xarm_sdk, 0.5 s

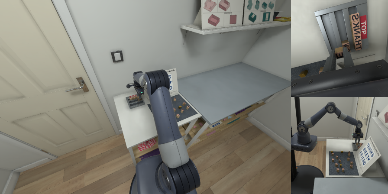R 651 98 84, 7 1 -100, 95 29 7, 21. Base. Camera 22 141 702, 70 -11 -70, -16 -99 0
arm.set_servo_cartesian([651.3, 97.7, 84.5, 176.1, 0.5, 106.9])
arm.set_gripper_position(160)
base.move(0.0, 0.0, 0.0)

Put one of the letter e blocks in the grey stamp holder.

arm.set_servo_cartesian([667.7, 124.0, 74.5, 175.5, 0.1, 103.7])
arm.set_gripper_position(0)
base.move(0.1, 0.0, 0.0)
